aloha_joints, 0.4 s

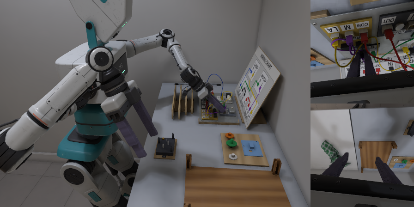R joints 106 93 -63 131 -80 105 -135, 343 -396 276, 43 -6 -90, 13 99 0, 89. L joints 99 46 -121 111 37 -56 92, 594 227 46, 70 3 -72, -4 100 0, 12. Torso joints 310. Base. Camera 489 -945 699, -18 86 -47, 98 18 -5
[1.720, 0.809, -2.103, 1.933, 0.645, -0.978, 1.599, 0.09, 1.847, 1.622, -1.097, 2.287, -1.403, 1.832, -2.348, 0.70, 0.310, 0.000, 0.000, 0.000]

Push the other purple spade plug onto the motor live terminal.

[1.728, 0.810, -2.102, 1.929, 0.680, -0.973, 1.578, 0.21, 1.848, 1.621, -1.097, 2.286, -1.403, 1.833, -2.348, 0.69, 0.310, 0.000, 0.000, 0.000]
